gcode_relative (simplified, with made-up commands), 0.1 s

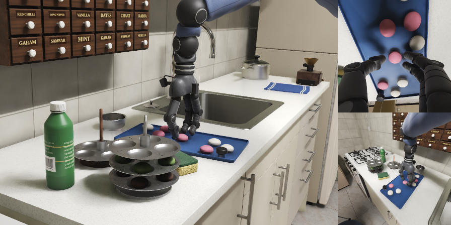R 549 -548 950, -1 0 -100, -54 -84 0, 45, tips 0 -35 176, 15 33 178, -15 33 178. Camera 501 608 1307, 7 -96 -25, -100 -9 4

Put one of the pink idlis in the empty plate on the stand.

G91 G1 X-0.1 Y0.6 Z-4.0 A0.0 B0.0 C0.0 S45.6
